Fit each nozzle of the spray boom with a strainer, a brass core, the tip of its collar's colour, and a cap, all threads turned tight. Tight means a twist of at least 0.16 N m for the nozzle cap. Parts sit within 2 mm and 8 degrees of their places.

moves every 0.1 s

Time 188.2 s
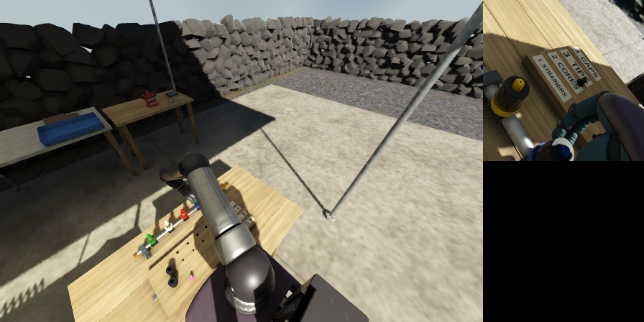C542 R436701388501600502592500461025t513525624i524564625m507566625r490543556l478542551e462594351

R501503498499570501500e547547535
R501503498500569501500e553543532
R500503498500569501500e560535527
R500503498500570500500e571533523
R500503498500570501500e577528519
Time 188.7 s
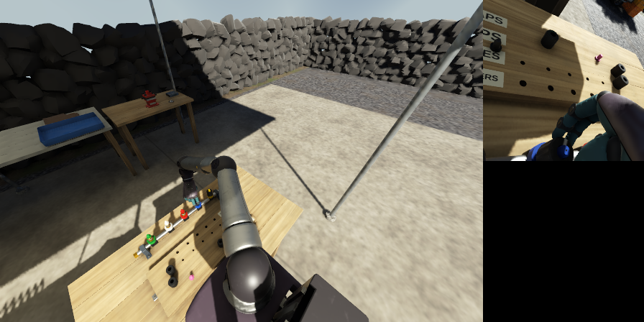C542 R436701387502600501516501401025t514525624i524564625m506565624r490543556l478542551e485610363

R500503499500567501500
R499502499500556501500e565514506
R499502499500543501500t503531489
R500502499500525501500
R500502499
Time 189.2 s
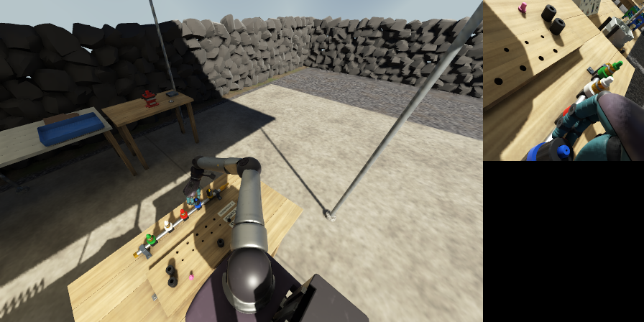C542 R435701387502600500452501412025t513525624i524564625m506565625r490543556l478542551e510614366

R500502499500504500500
hold
hold
R500502500500497500500t503528491i498486496m500487494
R500501501500491500500t501513497i499494498m500494498
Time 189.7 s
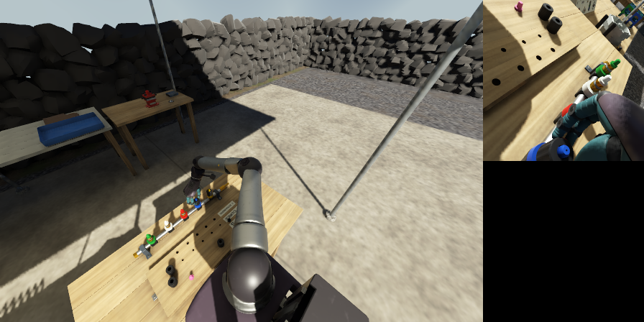C542 R436701387501600500452501412025t513525624i524564625m506565625r490543556l478542551e511614366

R500502501500477500500t500499500i500501500m500501500
R500502501500462500500t499497500i500502500m500502500
R500502500500448500500t499495500i500504500m500504500
R501501499500439500500t500492500i499508500m500509500r500498502l500499501
R501499499500435499500t501495500i499509500m500510500r500499504l500499503
